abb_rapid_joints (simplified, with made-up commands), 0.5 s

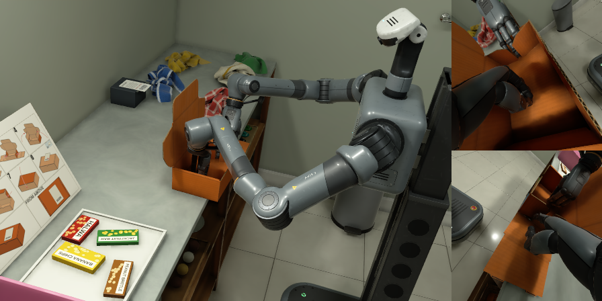R joints 37 53 -36 105 83 -81 -41, 536 -179 825, -2 -19 -98, 7 98 -19, 50, tips 35 81 92, 33 142 98, 6 153 101, -22 146 96. L joints 43 37 -40 97 70 -79 -30, 567 72 818, -2 16 -99, -16 97 16, 0, tips 16 -41 123, 24 -52 123, 6 -50 124, -13 -51 121. Torso joints 585. Base. Camera 192 1368 1723, 20 -84 -51, -95 -29 11
T_ROB_R: MoveAbsJ [36.9,53.1,-35.8,104.8,82.7,-80.6,-41.0], v10, fine, tool0;
T_ROB_R: g_MoveTo 49.8;
T_ROB_R: Set_thumb [34.5,81.1,91.5];
T_ROB_R: Set_index [33.2,141.7,97.9];
T_ROB_R: Set_middle [5.6,153.1,101.2];
T_ROB_R: Set_ring [-22.0,145.6,95.8];
T_ROB_L: MoveAbsJ [42.6,36.6,-39.9,97.3,69.8,-79.5,-30.3], v10, fine, tool0;
T_ROB_L: g_MoveTo 0.0;
T_ROB_L: Set_thumb [16.1,-41.4,123.0];
T_ROB_L: Set_index [24.0,-52.3,122.9];
T_ROB_L: Set_middle [5.6,-50.4,124.0];
T_ROB_L: Set_ring [-12.9,-51.2,121.1];
Set_torso [585.2];
Set_base [0.0,0.0,0.0];

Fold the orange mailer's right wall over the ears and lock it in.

T_ROB_R: MoveAbsJ [42.3,51.4,-33.9,107.2,85.3,-84.7,-35.5], v150, fine, tool0;
T_ROB_R: g_MoveTo 53.1;
T_ROB_R: Set_thumb [34.5,81.2,91.5];
T_ROB_R: Set_index [34.3,147.4,89.6];
T_ROB_R: Set_middle [5.6,152.6,101.7];
T_ROB_R: Set_ring [-23.2,151.2,87.4];
T_ROB_L: MoveAbsJ [42.2,36.6,-40.3,96.7,69.6,-79.2,-30.8], v10, fine, tool0;
T_ROB_L: g_MoveTo 0.6;
T_ROB_L: Set_thumb [16.1,-43.7,122.2];
T_ROB_L: Set_index [24.0,-54.7,124.4];
T_ROB_L: Set_middle [5.6,-49.8,123.8];
T_ROB_L: Set_ring [-13.0,-51.2,121.1];
